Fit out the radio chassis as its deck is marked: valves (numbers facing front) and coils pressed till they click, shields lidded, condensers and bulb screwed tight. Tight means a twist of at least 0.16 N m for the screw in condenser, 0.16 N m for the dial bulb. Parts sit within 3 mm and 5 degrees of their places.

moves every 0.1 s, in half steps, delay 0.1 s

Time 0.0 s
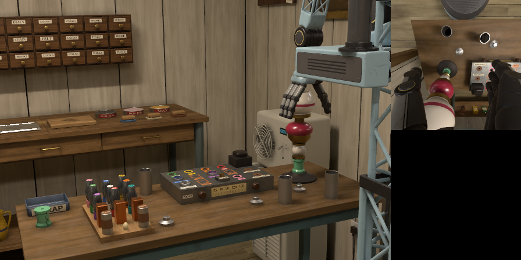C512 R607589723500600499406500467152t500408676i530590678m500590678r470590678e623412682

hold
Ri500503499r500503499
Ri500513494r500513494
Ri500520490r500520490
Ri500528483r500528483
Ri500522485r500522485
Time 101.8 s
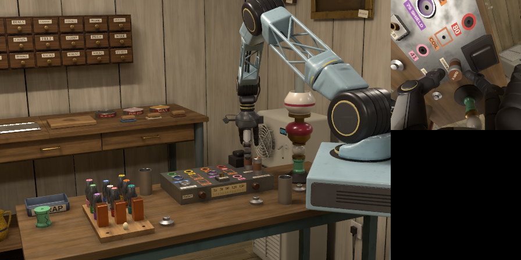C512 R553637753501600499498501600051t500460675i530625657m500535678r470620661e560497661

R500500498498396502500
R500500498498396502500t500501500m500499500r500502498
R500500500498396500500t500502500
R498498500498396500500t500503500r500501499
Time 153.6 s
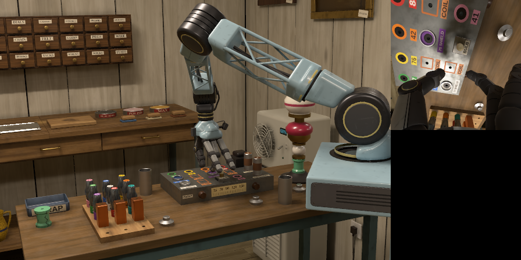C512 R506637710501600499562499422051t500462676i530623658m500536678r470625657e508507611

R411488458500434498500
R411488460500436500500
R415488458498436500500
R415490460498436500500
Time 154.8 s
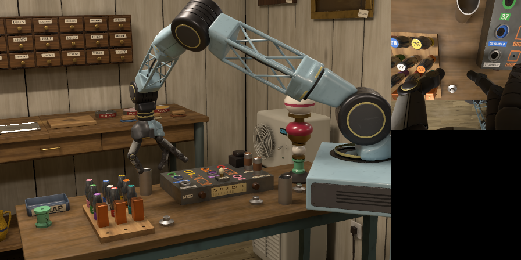C512 R453630684504600502587495549051t500462676i530624658m500536678r470625657e504505597

R430506467500448500500
R444510472502458500500
R463512480500470500500
R475508488500482502500
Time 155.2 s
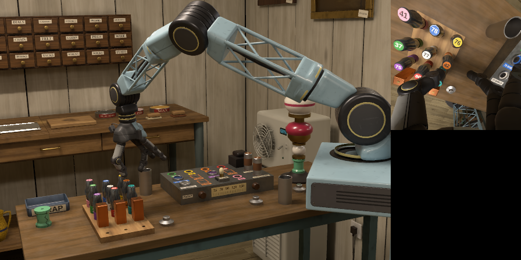C512 R440631678504600504565494576051t500462676i530624658m500536678r470625657e502508596

R490504497500492502500
hold
hold
hold
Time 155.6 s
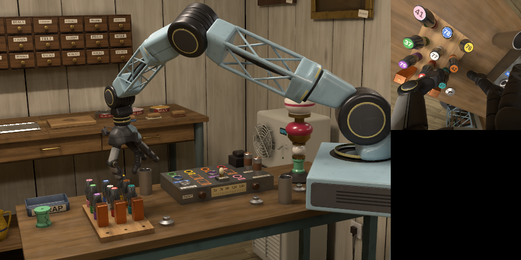C512 R438632676503600504561495579051t500462676i530624658m500536678r470625657e502508596

hold
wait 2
R496514500t500504500m500496500
R494528498498500500500t500505500m500495500
R494538498t500505500i500501499m500495500
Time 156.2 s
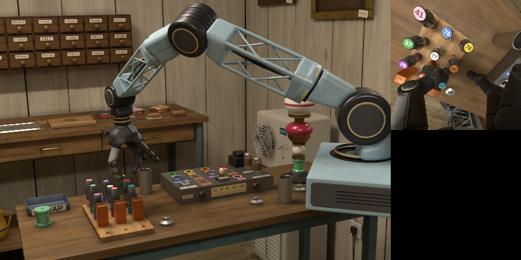C512 R437634676503600504561495579048t500463676i530624658m500535678r470625657e501510597

R496536500t500505500m500495500
R500528498t500505500m500495500
R500520498t500505500m500495500
Rt500505500m500495500
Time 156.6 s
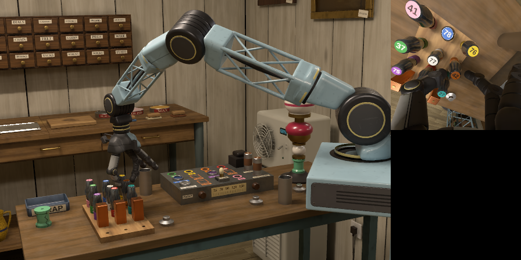C512 R437640676503600503561495579037t500469676i530623659m500529678r470625657e500513598

R500504500t500505500m500495500
Rt500505500m500495500
R500500500t500505500m500495500
Rt500505500m500495500
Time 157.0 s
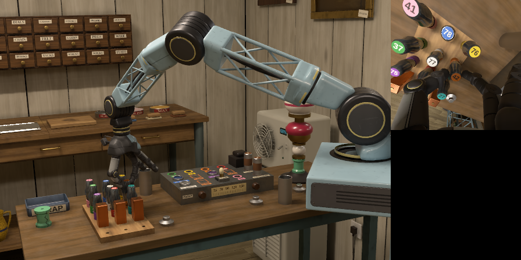C512 R437641676503600503561496579026t500474676i530623659m500523678r470625657e500513598

Rt500507497m500489496r500499501
Rt500523490i500498501m500464482r500496503
Rt500537479i500495504m500446463r500493506
Rt500541476i500492506m500442457r500492506
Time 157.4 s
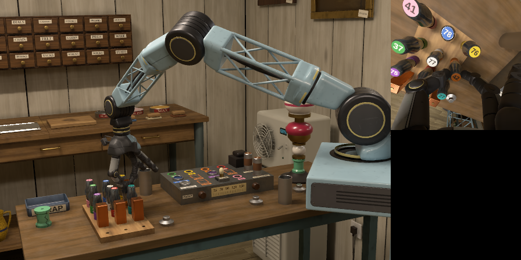C512 R437641676503600503561496579020t500477675i530620661m500520678r470622659e500513598

Rt500541476i500494505m500441457r500492506
Rt500540477i500496503r500492506
R500498500i500498501r500492505
R500490500i500498501r500492505
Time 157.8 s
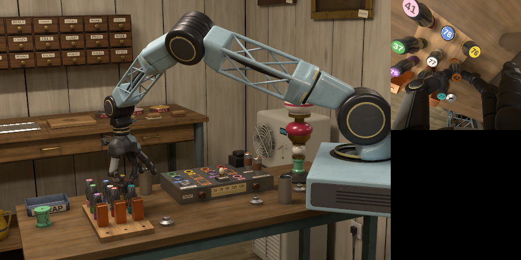C512 R437641676503600503561496579019t500478674i530610669m500521677r470613666e500513598

R500480500i500498501r500492505
R500470500i500495503r500492505
R500468500i500494503r500492505
R500478500i500495503r500492504
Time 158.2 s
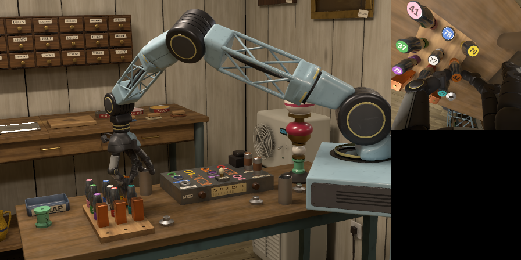C512 R437637676503600504561496579019t500478674i530606671m500521677r470603672e501510598

R502492500i500495502
Ri500495502
Rr500497501
Ri500495502
R502494504
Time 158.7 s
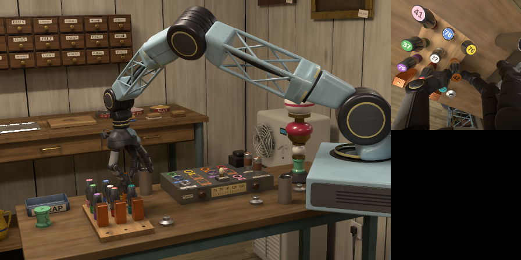C512 R437635676503600503561496579019t500478674i530598675m500521677r470595676e501510598

R509482509
R520458523
R534432536
R548416553e529456514
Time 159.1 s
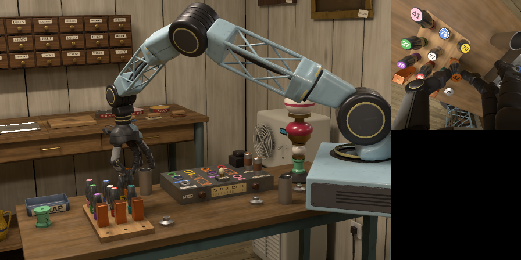C512 R440628680503600504561495579019t500478674i530595676m500521677r470595676e504505599

R561414566500500498500e532456524
R571430579e532466536
R578456589
R586482594
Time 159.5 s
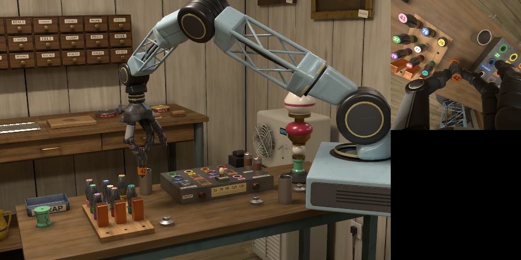C512 R454614696503600504561495579019t500478674i530595676m500521677r470595676e511498605

R587494596
R591498598502502498500
R591500600
R591504600
